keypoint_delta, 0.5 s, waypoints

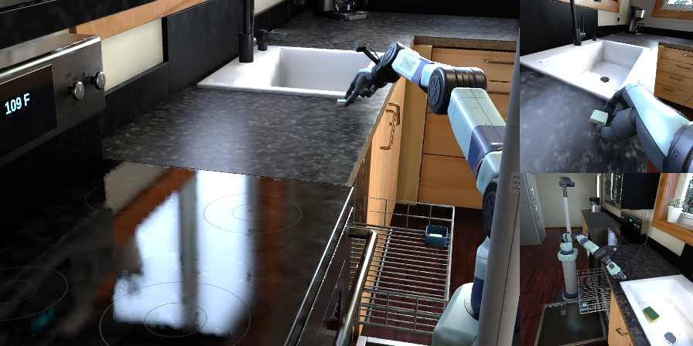R 256 534 1977, -54 82 17, 10 -14 99, 18, tips 15 24 124, 15 70 125, 6 43 74, -10 40 66, -21 39 59. Camera 1469, 0 36 93, 100 -1 0

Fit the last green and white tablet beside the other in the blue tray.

R500501501500498506498500491t500506501i500495500m499500500r500500500l499500500
